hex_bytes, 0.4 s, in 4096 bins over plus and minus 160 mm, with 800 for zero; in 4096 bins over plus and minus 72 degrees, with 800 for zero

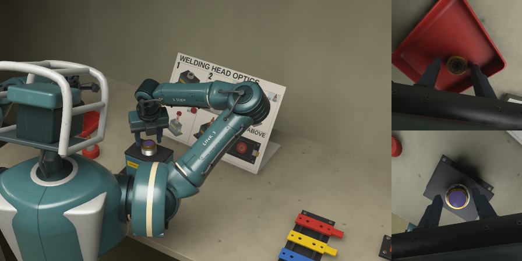R -128 848 1106, -7 97 25, 96 0 27, 54. L -417 971 1372, 1 100 10, 15 9 -98, 54. Base. Camera 999, 1 59 81, 100 -2 0

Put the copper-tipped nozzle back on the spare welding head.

7189825DB7F379991283585C8AB53A7D57F991F834800800800
